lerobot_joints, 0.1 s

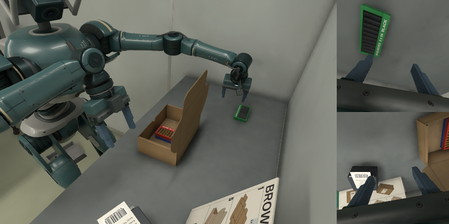R joints 103 41 -82 122 -93 96 -96, 418 -132 199, 34 -2 -94, 8 100 1, 78. L joints 92 27 -102 33 -99 90 -78, 627 417 77, -4 33 -94, -99 -11 0, 80. Torso joints 333. Base. Camera 720 -449 596, -35 71 -60, 89 46 3
{"right_j1.pos": 102.6, "right_j2.pos": 41.5, "right_j3.pos": -82.0, "right_j4.pos": 121.8, "right_j5.pos": -93.2, "right_j6.pos": 96.4, "right_j7.pos": -95.9, "right_grip.pos": 71, "left_j1.pos": 92.0, "left_j2.pos": 27.4, "left_j3.pos": -102.0, "left_j4.pos": 33.0, "left_j5.pos": -99.0, "left_j6.pos": 89.6, "left_j7.pos": -77.9, "left_grip.pos": 72, "t1.pos": 332.7, "forward.pos": 0.0, "left.pos": 0.0, "turn_left.pos": 0.0}

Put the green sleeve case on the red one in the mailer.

{"right_j1.pos": 102.6, "right_j2.pos": 41.5, "right_j3.pos": -82.1, "right_j4.pos": 121.8, "right_j5.pos": -93.2, "right_j6.pos": 96.4, "right_j7.pos": -96.0, "right_grip.pos": 71, "left_j1.pos": 92.0, "left_j2.pos": 27.3, "left_j3.pos": -102.0, "left_j4.pos": 33.0, "left_j5.pos": -99.0, "left_j6.pos": 89.6, "left_j7.pos": -77.9, "left_grip.pos": 72, "t1.pos": 332.7, "forward.pos": 8.0, "left.pos": 27.0, "turn_left.pos": -3.5}
